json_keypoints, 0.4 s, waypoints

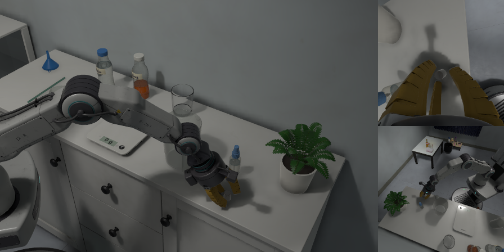R 698 -94 19, 47 -7 -88, -56 -79 -24, 35. Camera 406 -820 893, 18 76 -63, 97 -22 2
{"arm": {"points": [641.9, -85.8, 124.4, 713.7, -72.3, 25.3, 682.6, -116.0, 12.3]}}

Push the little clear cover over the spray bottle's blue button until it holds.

{"arm": {"points": [641.3, -85.6, 124.1, 707.8, -80.2, 22.8, 687.9, -108.2, 14.4]}}
